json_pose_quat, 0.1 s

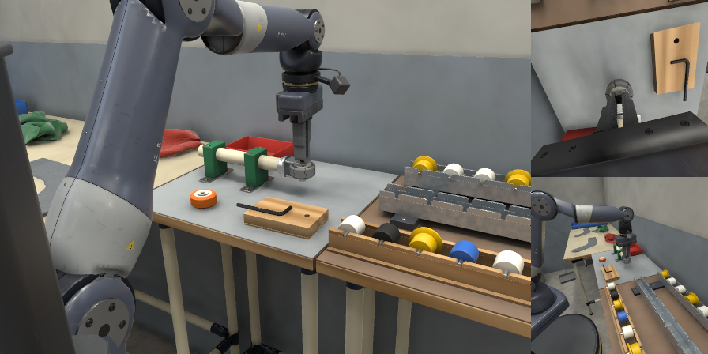R 459 -352 89, 0 0 -100, -82 57 0, 12. Base. Camera -385 -153 384, 92 -14 -37, -16 -99 -5
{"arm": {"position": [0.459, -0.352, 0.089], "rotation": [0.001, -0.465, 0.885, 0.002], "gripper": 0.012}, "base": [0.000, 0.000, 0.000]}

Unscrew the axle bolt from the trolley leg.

{"arm": {"rotation": [0.000, -0.675, 0.738, 0.002], "gripper": 0.000}}
